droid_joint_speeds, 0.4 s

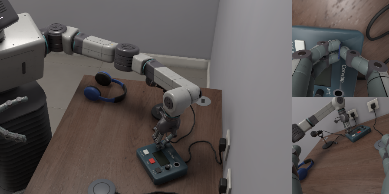R joints 37 48 -10 132 -87 40 -94, 540 -67 239, 45 89 -7, 80 -44 -40, 126, tips 0 -75 146, 12 74 147, -12 74 147. L joints 109 36 -76 38 -97 103 83, 769 375 57, -15 -7 -99, 15 98 -9, 0, tips 0 6 144, 12 -7 145, -12 -7 145. Torso joints 70. Camera 1549 -310 1088, -63 48 -61, 59 81 3

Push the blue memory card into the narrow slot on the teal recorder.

[-0.01, 0.00, 0.01, 0.01, 0.00, 0.00, 0.00, 0.00, 0.000, 0.000, 0.000, 0.000, 0.000, 0.000, 0.000, 0.000, 0.000, 0.02, 0.02, 0.01, 0.04, 0.01, 0.02, 0.02, 1.00, 0.000, 0.000, 0.000, 0.000, 0.000, 0.000, 0.000, 0.000, 0.000, 0.001]
